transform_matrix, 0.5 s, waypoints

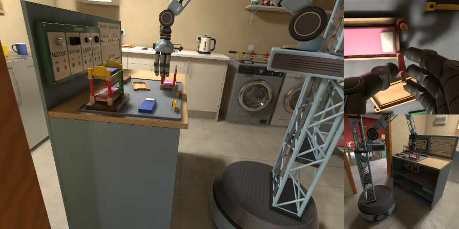R 703 130 929, -1 6 -100, -33 94 6, 12, tips 0 -17 176, 30 14 177, 0 18 179, -30 15 177. Base. Camera 184 1088 1139, 38 -83 -40, -89 -44 8
matrix: -0.942 -0.334 -0.013 0.703 -0.335 0.940 0.064 0.130 -0.009 0.064 -0.998 0.929; gripper: 0.012; thumb: 0.000 -0.017 0.176; index: 0.030 0.014 0.177; middle: 0.000 0.018 0.179; ring: -0.030 0.015 0.177
base: 0.000 0.000 0.000

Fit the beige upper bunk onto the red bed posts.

matrix: -0.942 -0.334 -0.013 0.706 -0.335 0.940 0.064 0.131 -0.009 0.064 -0.998 0.970; gripper: 0.044; thumb: 0.000 -0.035 0.176; index: 0.030 0.034 0.178; middle: 0.000 0.034 0.178; ring: -0.030 0.033 0.178
